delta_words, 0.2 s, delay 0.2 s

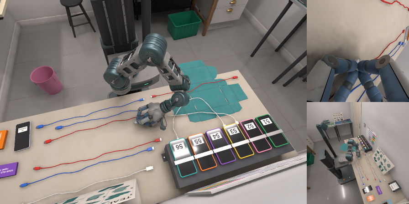R -55 821 362, -76 64 -13, -57 -55 62, 7, tips 0 -14 155, 11 0 155, 0 12 155, -11 0 155. Base. Camera 1668, 2 86 50, 100 -2 0

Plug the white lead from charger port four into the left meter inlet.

R down 4 tipaway 0 open 7t500497503i505500503m500504503r495500503 B500500500
